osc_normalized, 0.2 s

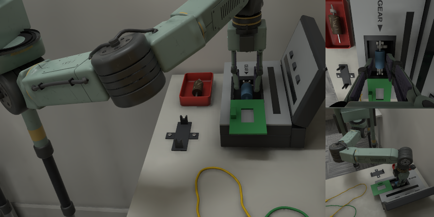R 719 149 91, 0 0 -100, 100 0 0, 34. Camera 710 -659 544, -21 82 -54, 98 17 -12

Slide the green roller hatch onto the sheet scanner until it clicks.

[-0.033, -0.145, 0.095, 0.000, 0.000, 0.000, 0.56]
